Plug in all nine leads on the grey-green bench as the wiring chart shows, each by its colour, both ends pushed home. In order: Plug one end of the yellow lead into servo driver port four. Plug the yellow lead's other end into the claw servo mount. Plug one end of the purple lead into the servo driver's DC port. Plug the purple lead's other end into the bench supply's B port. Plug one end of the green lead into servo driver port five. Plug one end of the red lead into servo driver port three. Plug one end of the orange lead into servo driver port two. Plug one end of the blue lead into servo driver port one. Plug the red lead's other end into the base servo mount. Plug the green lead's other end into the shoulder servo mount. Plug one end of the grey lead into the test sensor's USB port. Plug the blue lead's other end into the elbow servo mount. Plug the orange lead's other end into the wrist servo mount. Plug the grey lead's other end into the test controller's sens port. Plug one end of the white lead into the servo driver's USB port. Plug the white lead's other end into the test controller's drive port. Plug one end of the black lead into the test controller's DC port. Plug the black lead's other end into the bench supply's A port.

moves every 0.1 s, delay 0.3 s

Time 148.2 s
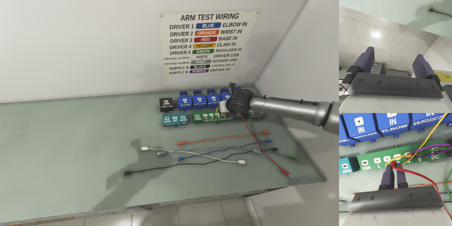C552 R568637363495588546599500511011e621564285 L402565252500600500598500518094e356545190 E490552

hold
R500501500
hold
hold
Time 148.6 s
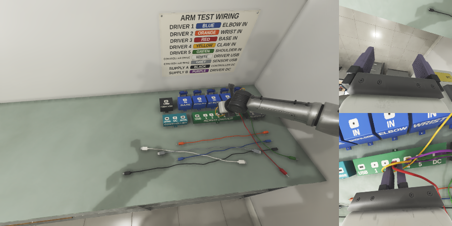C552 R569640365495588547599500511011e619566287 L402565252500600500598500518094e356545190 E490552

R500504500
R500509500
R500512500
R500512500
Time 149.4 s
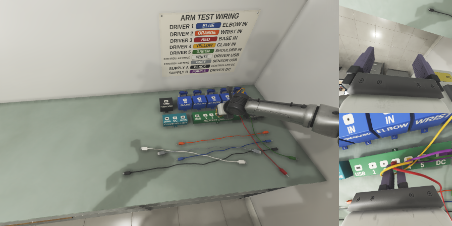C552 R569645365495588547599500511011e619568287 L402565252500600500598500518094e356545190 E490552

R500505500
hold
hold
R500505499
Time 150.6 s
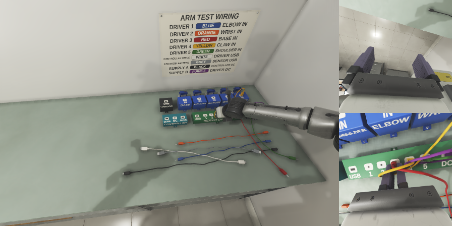C552 R569650365494588547599500511011e618570288 L402565252500600500598500518094e356545190 E490552

R500504498
R500501498498499499511
R500500498
R500500498499500500500
hold
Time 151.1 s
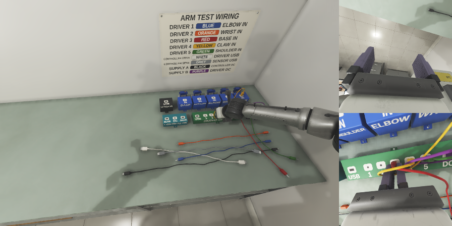C552 R569650365495588547599500511011e618570288 L402565253500600500598500518094e356545190 E490552

hold
hold
R500499500
R500494496
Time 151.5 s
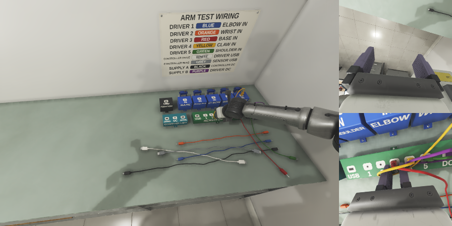C552 R569650365495588546599500511022e617570288 L402565252500600500598500518094e356545190 E490552

R500487492499501500500
R499478485496504503500
R496474481491508507500e510484491
R491478477484513512500
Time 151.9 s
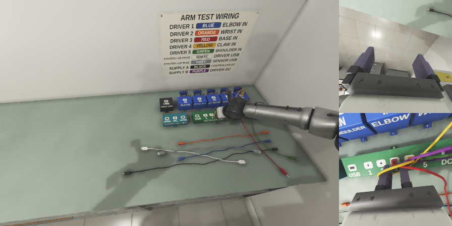C552 R569648363495589546599500511022e618570288 L402565252500600500598500518094e356545190 E490552

R486485477480517516500
R481492478478519517500
R479497478477520517500
R477500479476520518500
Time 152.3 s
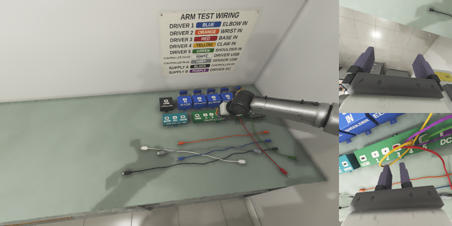C552 R567639355489594533599513496022e622564284 L402565252500600500598500518094e356545190 E490552

R476501480477519518500
R476502481478519517500
R476503482478519517500
R476504482477519517500e498513502
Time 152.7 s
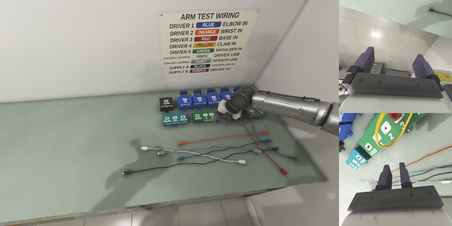C552 R558637347471595507588529462022e622565285 L402565252500600500598500518094e356545190 E490552

R476504483477519518500e499513501
R476504484478520518500e501516499
R477505485478520517500
R476504485478519517500
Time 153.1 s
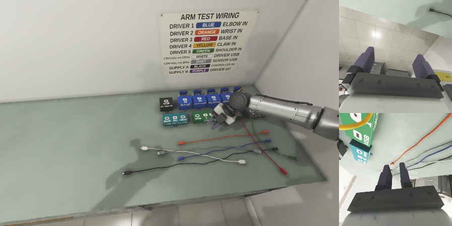C552 R548639339449585489566530431022e621571285 L402565252500600500598500518094e356545190 E490552

R477506487478518517500
R478508488480517516500e503528492
R479510489483515513500e502534490
R479515490488511509500e498534492
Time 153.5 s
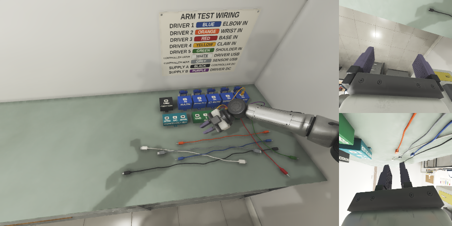C552 R538640333426565482537517409022e622578284 L402564252500600500598500518094e356544190 E490552

R480519492494506505500e495531495
R485516495498502503500
R491511498
R497506500
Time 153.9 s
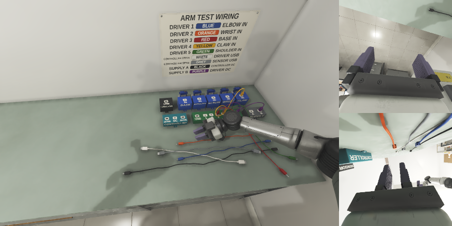C552 R529646329414548485517500401022e622592281 L402566252500600500598500518094e356545190 E490552

R499503500
R499501500
hold
hold
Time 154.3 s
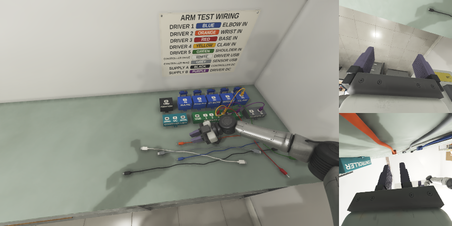C552 R526650328413547485516500401022e620597281 L402565252500600500598500518094e356545190 E490552

hold
R495501499500501500500
R488502498
R479504497500501500500
R475507496
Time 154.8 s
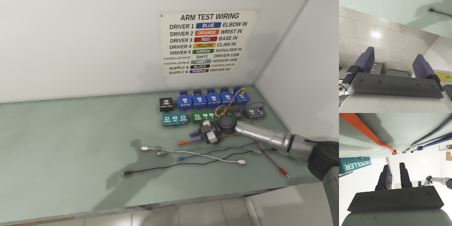C552 R526650328413547485516500401022e620597281 L402565252500600500598500518094e356545190 E490552

R477511496500501500500
R483513497
R491511499
R497508500
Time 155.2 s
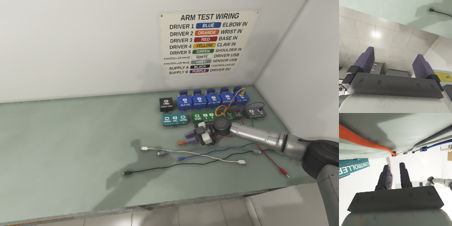C552 R518652327413547487515500401022e616599283 L402565252500600500598500518094e356545190 E490552

hold
R500502500
R499501500
R499501500500500500478
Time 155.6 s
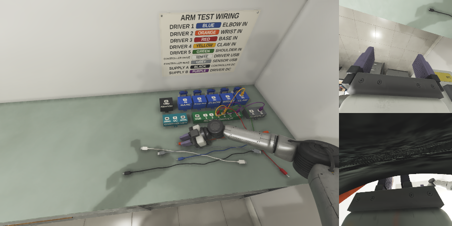C552 R514656326413547487515500401022e613602285 L402565252500600500598500518094e356545190 E490552

R500500500
hold
hold
hold
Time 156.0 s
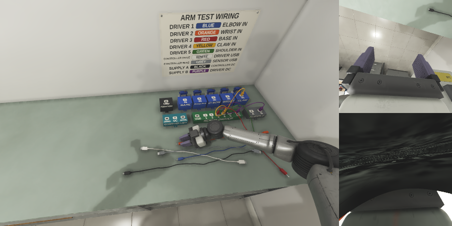C552 R513657326413547487515500401022e612603285 L402565252500600500598500518094e356545190 E490552

hold
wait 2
R500491500
R500481500500500499500
R503467501503497497500
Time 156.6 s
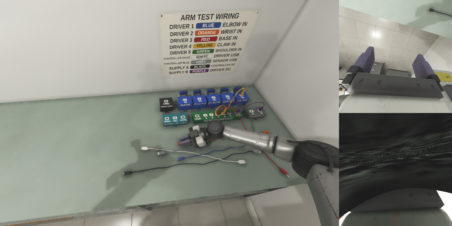C552 R514657326413547487515500401011e612603285 L402565252500600500598500518094e356545190 E490552

R507460501508493494500e509464506
R515461503514487489500
R523470504519482485500
R530481505522480482500
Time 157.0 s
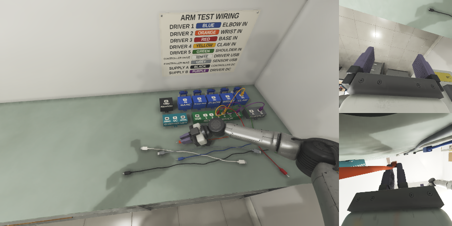C552 R514650326414548487516501401011e614598285 L402565252500600500598500518094e356545190 E490552

R535489505523480482500
R538495506523480482500
R539499507523479481500e509477495
R539501508523479481500e509479494
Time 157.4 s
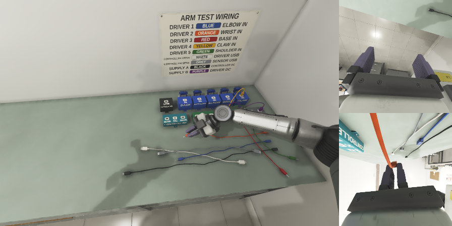C552 R522637327428567484539520410011e618582287 L402566252500600500598500518094e356545190 E490552

R538501510523480482500e509483493
R537501513522480482500
R535500517522480482500
R530496524523480482500
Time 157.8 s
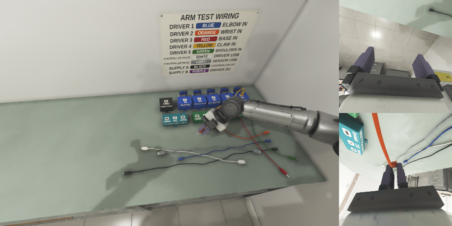C552 R538636330452587492569532435011e622573285 L402565252500600500598500518094e356545190 E490552

R525493530523480482500
R518491534523480482500
R514491537523480482500e493491506
R510494539521482484500e489493509
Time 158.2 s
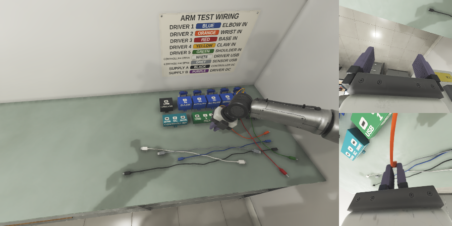C552 R552636337475596512591528469011e625569282 L402566252500600500598500518094e356545190 E490552

R507499540518485486500e488497510
R504510534511491491500e485504512
R501518526506496496500
R500521516
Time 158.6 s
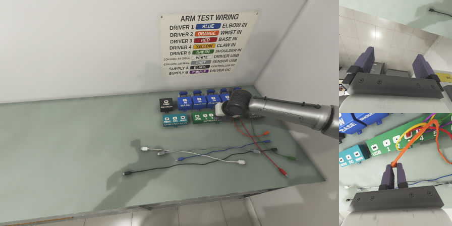C552 R559633352491592537600509502011e622566284 L402566252500600500598500518094e356545190 E490552

R499514508
R499508503
R499503502
hold
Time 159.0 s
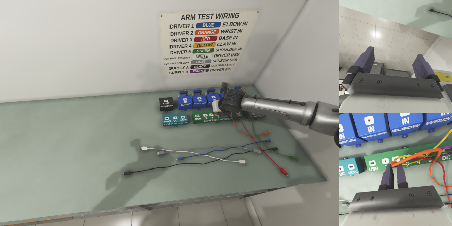C552 R560637363495588547599499511011e617567288 L402565252500600500598500518094e356545190 E490552

hold
hold
R500505499
R500510499
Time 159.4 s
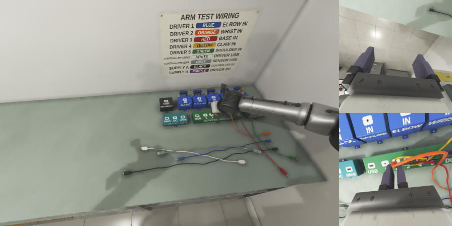C552 R560640364495588547599500511011e616569289 L402565252500600500598500518094e356545190 E490552

R500513500
R500511500
R500509500
R500508500
R500508500
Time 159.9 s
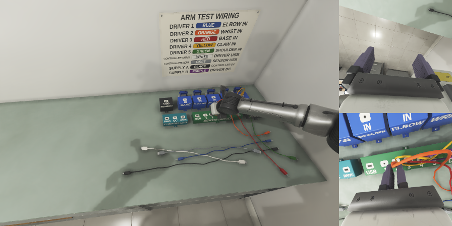C552 R560643364495588547599500511011e616570290 L402565252500600500598500518094e356545190 E490552

R499508500
hold
hold
hold
